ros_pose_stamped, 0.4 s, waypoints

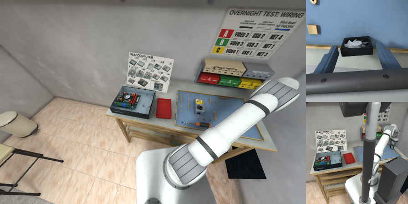R 348 -648 922, 0 1 -100, 98 -18 -1, 70. Base. Camera 0 140 1536, 64 -8 -76, -12 -99 0
pose: {position: {x: 0.3482, y: -0.6484, z: 0.9220}, orientation: {x: -0.767, y: -0.642, z: -0.001, w: 0.005}}
gripper: {position: 0.0697}
base: {forward: 0.0000, left: 0.0000, turn_left: 0.000}

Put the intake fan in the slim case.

pose: {position: {x: 0.3482, y: -0.6482, z: 0.9147}, orientation: {x: -0.767, y: -0.642, z: -0.001, w: 0.005}}
gripper: {position: 0.0297}
